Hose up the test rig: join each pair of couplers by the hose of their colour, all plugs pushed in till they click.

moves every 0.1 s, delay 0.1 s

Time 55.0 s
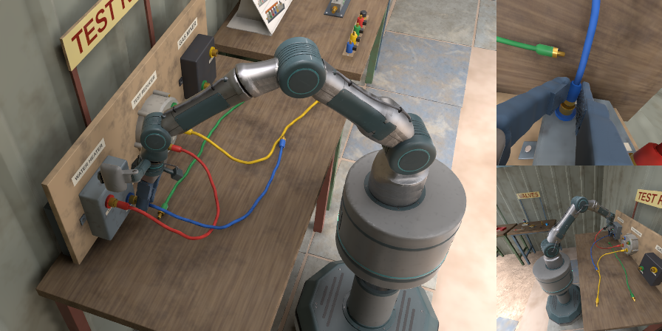C547 R427796486476596488470481406015e528693502

R483498507
R484499507
R491500504
R500501501
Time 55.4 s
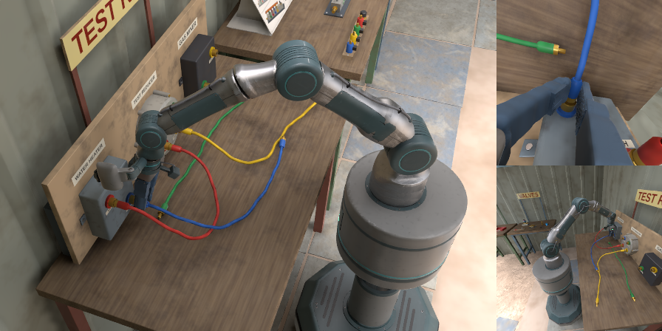C547 R426795487476596488470481407013e527694503

R503501499
R504501499
hold
R504501500
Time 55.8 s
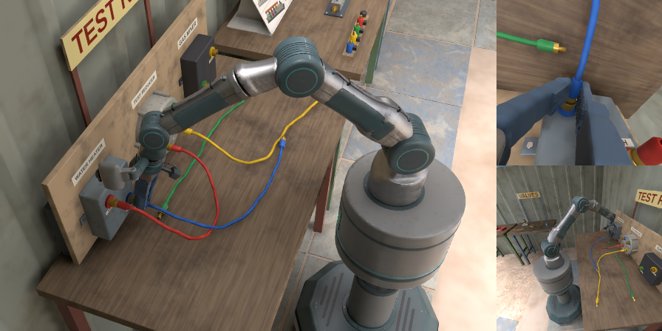C547 R426795487474596488471480406013e529692503

hold
hold
R502499500500500500500
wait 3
R502500500500500500512
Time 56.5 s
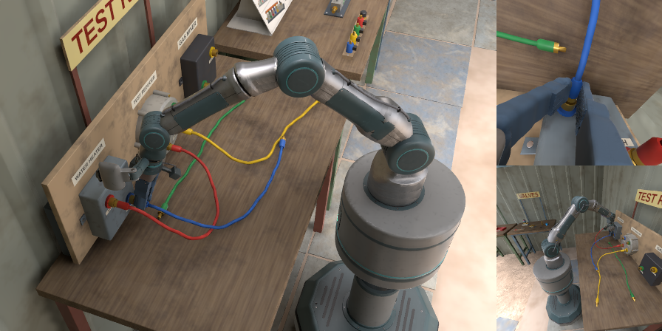C547 R426795487473596489471481406013e529692503

hold
hold
hold
hold
hold
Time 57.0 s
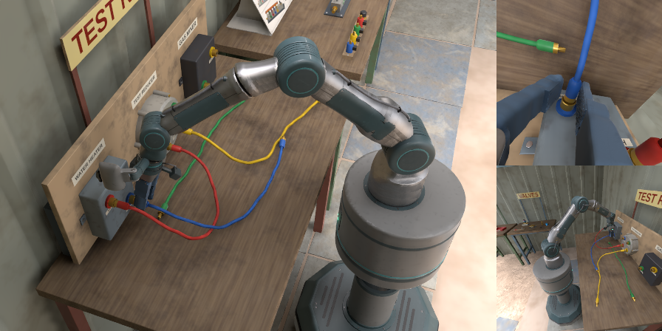C547 R426795486473596489471481406025e529692502

R503501499
R506502497499500498500
R510503494499500496500
R514505493498500492500
R517507493497500490500
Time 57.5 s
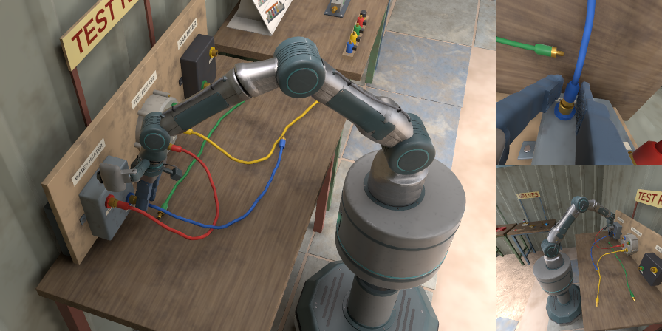C547 R429796484478597488470481407025e528692502

R516506494497501490500
R514504497497501493500
R510503502
R505502506499500499500
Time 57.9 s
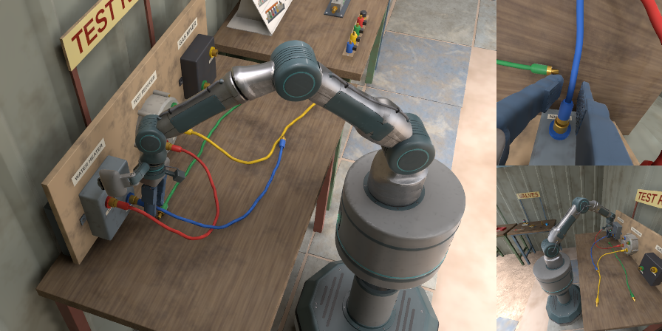C547 R434798482489598484466481408025e527693502

hold
hold
R502500500
R502500500500500500481
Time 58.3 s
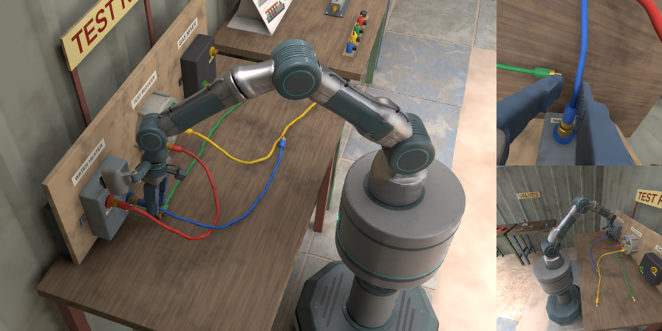C547 R435799484490598483466481408025e527693503

hold
hold
hold
hold
hold
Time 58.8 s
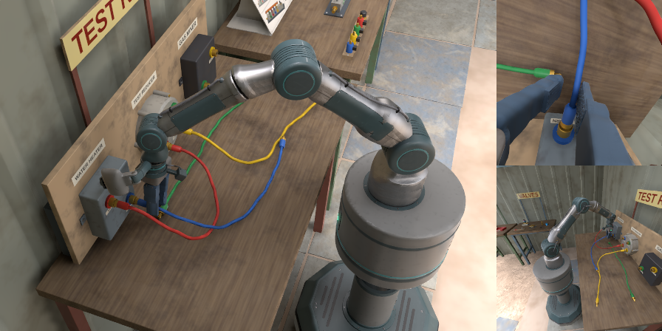C547 R435799484490598483466481408018e527694503

hold
hold
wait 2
R496500503
R492500504
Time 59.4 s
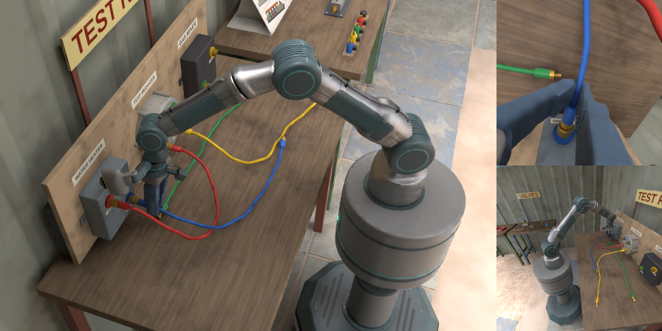C547 R435799484490598483466481408008e527694503

R488500506
R485499507
R483499507
hold
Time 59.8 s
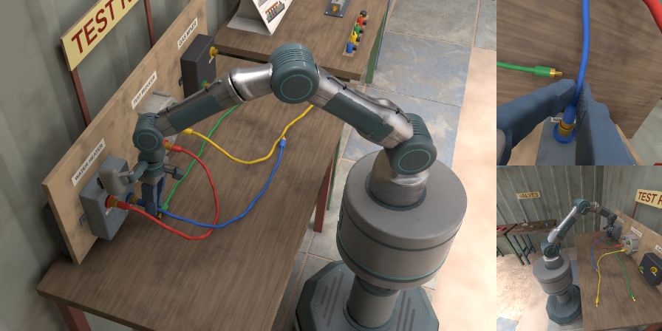C547 R434799484492598483466482408008e524697503

R493499503
R502499499
R505499499
R504499500
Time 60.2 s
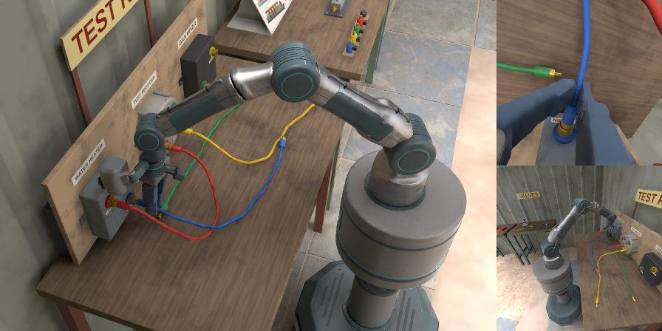C547 R434799484490598483466481408007e526694503

hold
hold
hold
R502500500
R503500500
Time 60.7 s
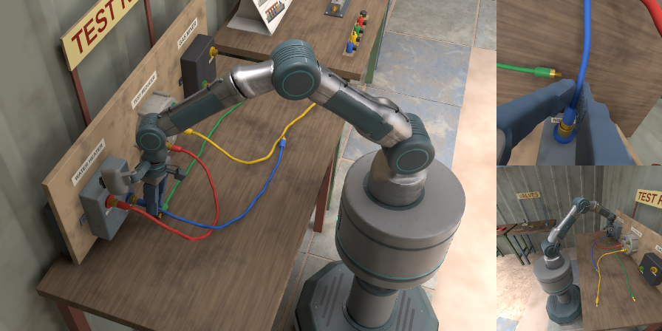C547 R434799484490598483466481408008e527694503

hold
hold
R502500500
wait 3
R502500500500500500521
hold
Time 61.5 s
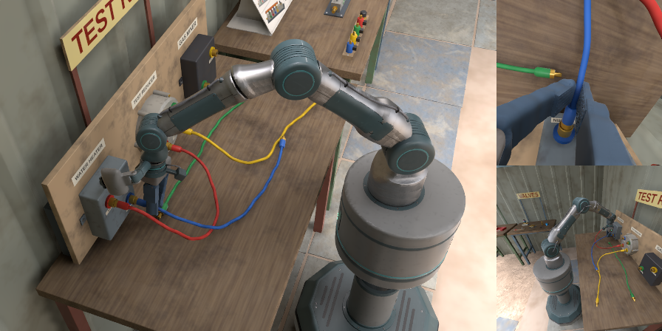C547 R434799484490598483466481408008e527694503

hold
hold
R501500501
R505494498
R510485495500498500500
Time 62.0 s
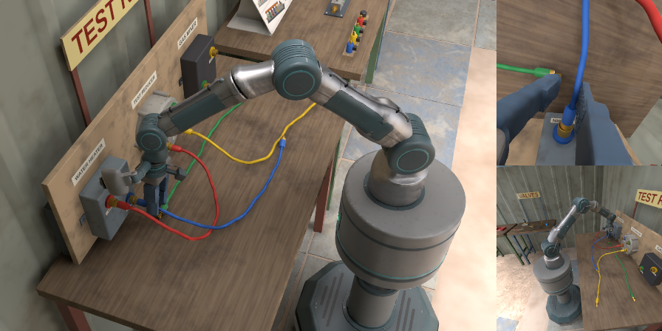C547 R435798484490598484466481408029e528693503

R515480493500490501500
R517481494500481501500
R518484497501475501500
R518487499501472501500
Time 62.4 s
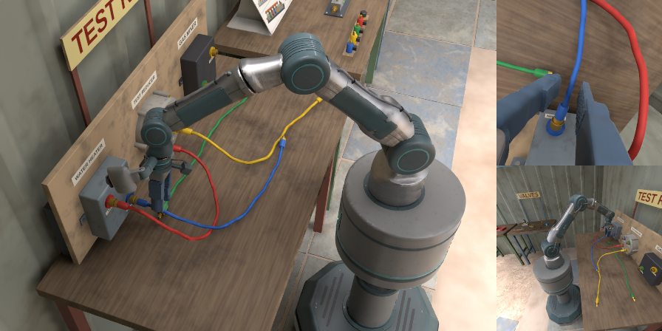C547 R441791481492598482484481403029e533687502

R516492505500471501500
R514498511500471500500
R509504516500471501500
R504509517500471501500
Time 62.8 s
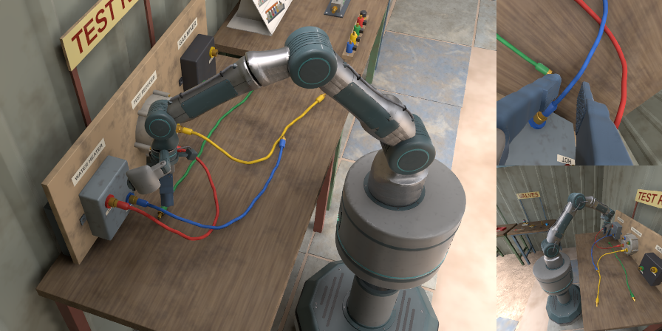C547 R446788484498598481526482405029e534686504

R499512517500471501500
R497512516500471501500
R496513515499471500500
R495513515499471501500
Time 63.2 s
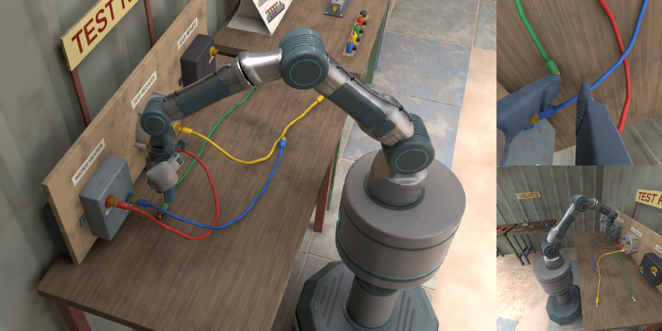C547 R446793490505598481564482425029e529691507

R495514514500472501500
R496514513500473501500
R495514511500476501500
R495514510499481501500
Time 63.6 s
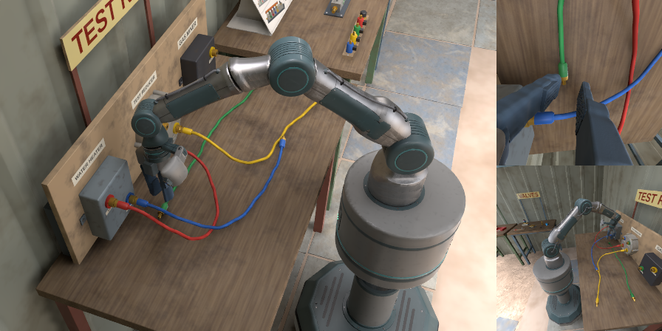C547 R443798496511598483589483457029e523698509

R497514508499487500500
R498514507500493500500
R499509504
hold
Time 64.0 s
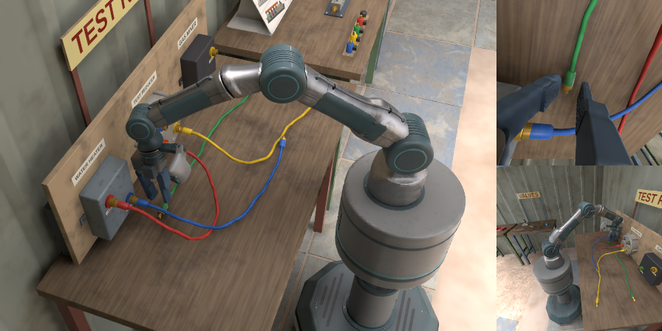C547 R441804499514598485595482473029e520703510

hold
R502507500
R503514499500499500500
R503519499
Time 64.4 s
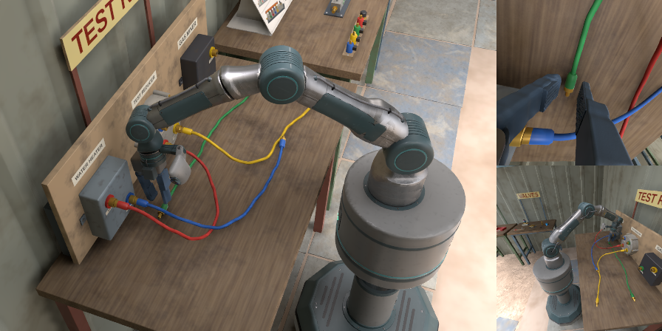C547 R441806499514598485595483473029e519704509

R502518499
R503516500
R503513500
R502509500
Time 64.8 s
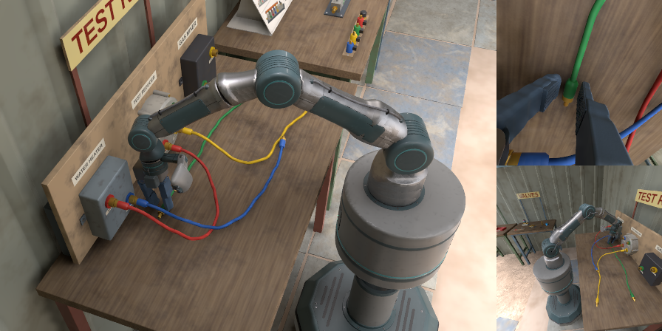C547 R442813498514598485595482473029e518706509

R501506500
R501503500
hold
R501503500500499500500
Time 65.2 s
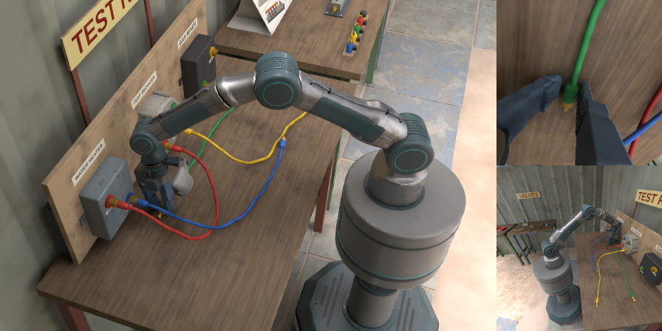C547 R442815498513598485595483473028e517706509

R501503500500499500472
hold
hold
hold
hold
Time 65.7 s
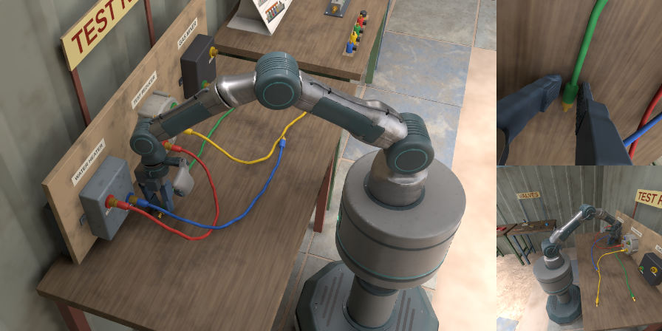C547 R442815498513598486595483474028e517706509

hold
hold
hold
hold
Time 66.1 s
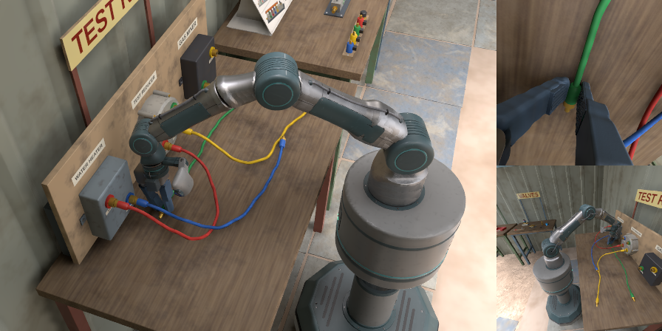C547 R442815498514598486595483474016e517707509

hold
R505493501
R510483503500502500500
R519472510500508500500
R527470518500515500500
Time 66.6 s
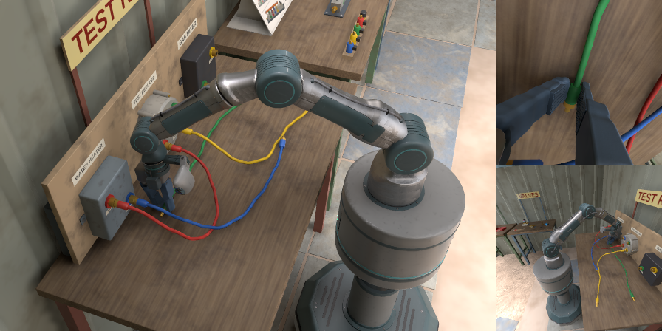C547 R444811499513598485594483472016e522700510

R529473523500523501500
R526478523500527501500
R522480524501529501500
R520481526501529500500
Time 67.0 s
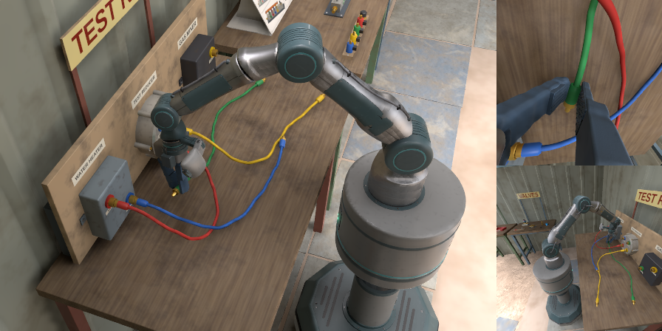C547 R455800508506598482580484441016e535686515

R519481528501529500500
R518481529501528500500
R516481530501528501500
R515482531502529500500
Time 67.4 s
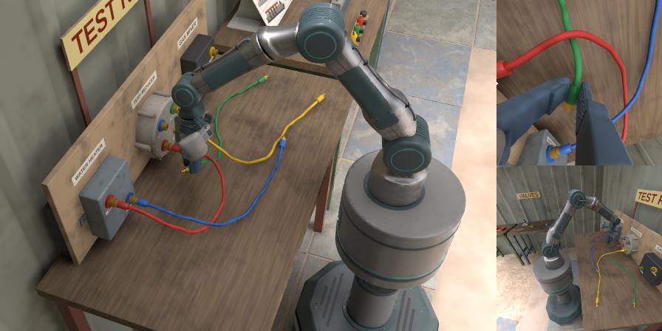C547 R462791520498598482548486413016e546677520

R513482533502529500500
R511482533502529500500
R508482534502528500500
R505483535502528500500
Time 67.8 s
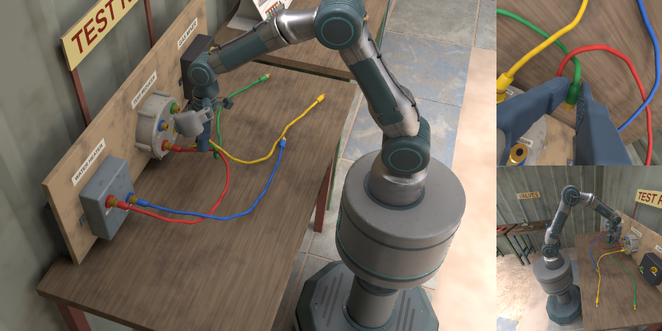C547 R467783534490599487507488401016e554672523

R501485535502526499500
R497487534502522499500
R490491530501515500500
R485495525501508500500
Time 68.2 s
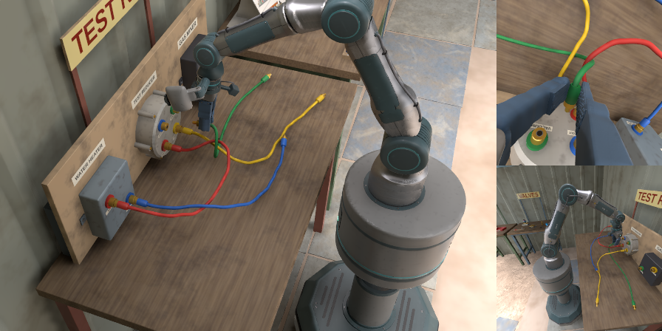C547 R466777548487599493472490405016e555672527

R484498516501503500500
R488500508
R494501503
hold
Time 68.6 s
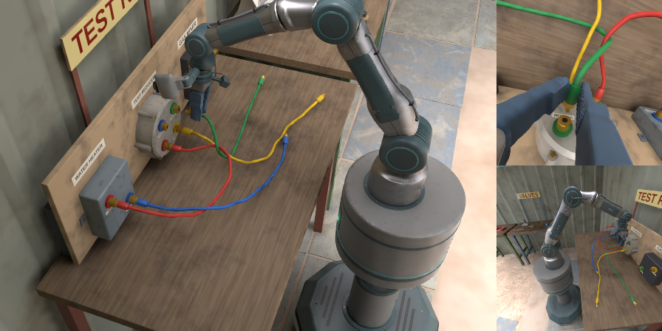C547 R460776554487599494467490406016e551675529

hold
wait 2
R501500499
hold
hold
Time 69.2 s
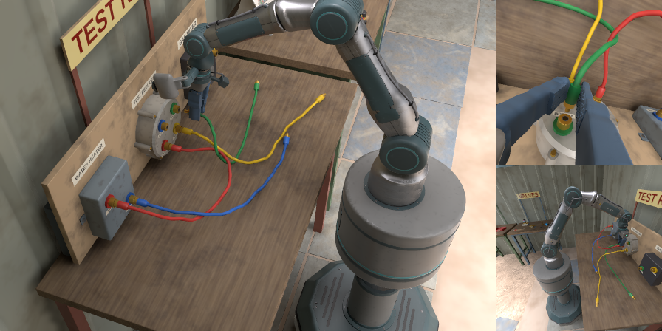C547 R460776554487599494468490406016e551675529

hold
R499500500499500500500
R496500501
R494500502
R494500502
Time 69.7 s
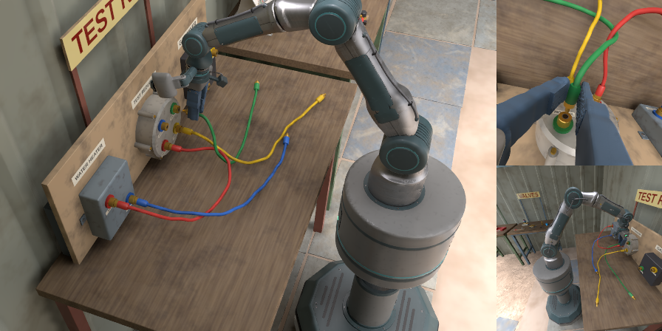C547 R458776555487599493468489406016e550676530

R494500502
R495500502
R495501502
R495500502
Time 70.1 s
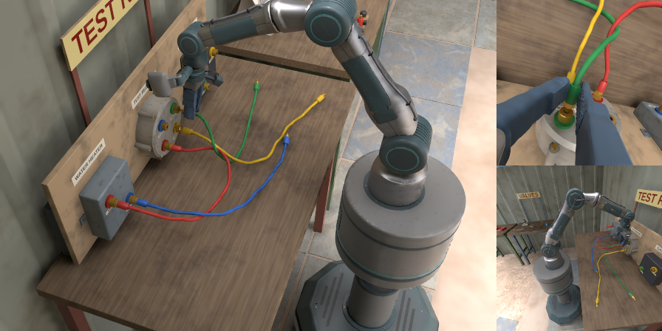C547 R455776556487599493468489406016e547678530

hold
hold
R494500502
R490500504
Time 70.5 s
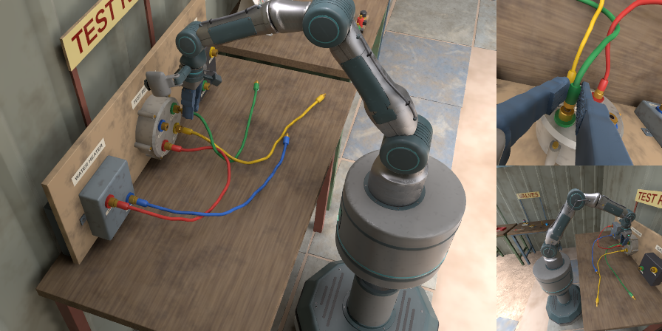C547 R454776556488599493467489406016e546679531

R486500505500499501500
R485500506
R483500506
R484500506
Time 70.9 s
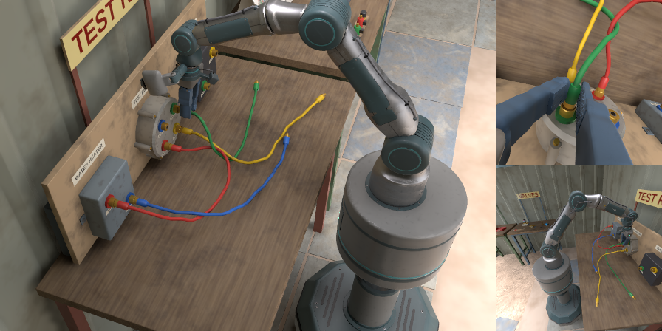C547 R452776557489599492467489406016e543681532

R494501503
R500501500
R503501499
R504500499
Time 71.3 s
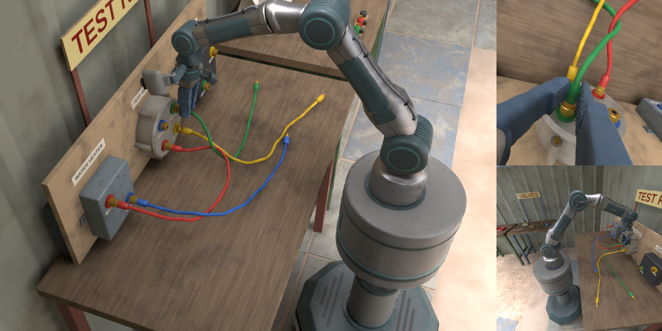C547 R452776557487599493468489406016e545680531

hold
hold
R503500499500500500513
hold
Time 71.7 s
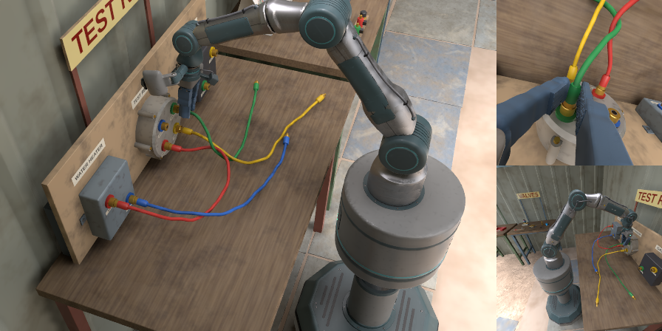C547 R452776557487599493468489406016e545679531

hold
hold
hold
R502501500
R505497499
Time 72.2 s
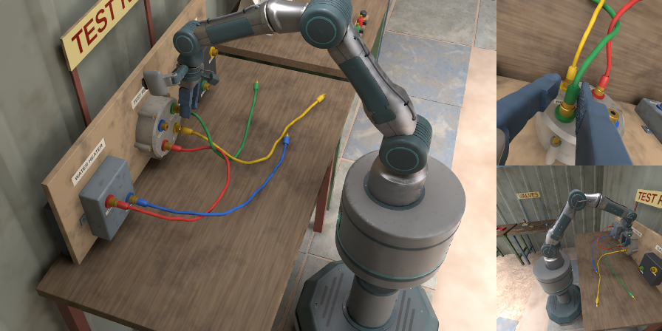C547 R452776556487599493468489406029e546679531

R510489496
R519485503500501500500
R529487519500504500500
R535497536499510501500
